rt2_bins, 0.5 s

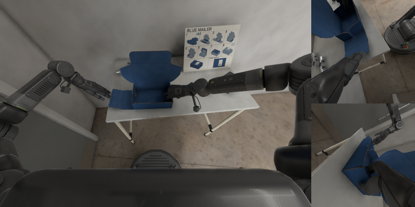R 486 -98 43, 47 10 -88, -5 99 9, 4, tips 15 38 124, 23 57 124, 6 58 125, -10 43 56, -22 41 51. L 450 387 67, -11 36 -93, -29 88 37, 24, tips 55 -104 74, 27 -143 97, 2 -143 111, -18 -145 97, -39 -120 89. Base. Head 0 55. Camera 82 2 589, 54 0 -84, 0 -100 0

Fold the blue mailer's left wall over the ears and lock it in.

0 128 128 128 128 128 128 255 129 128 128 128 128 128 128 129 129 128 128 128 128 128 128 129 93 123 107 122 128 169 128 128 128 128 128 128 130 124 123 128 128 128 128 128 128 128 128 128 128 128
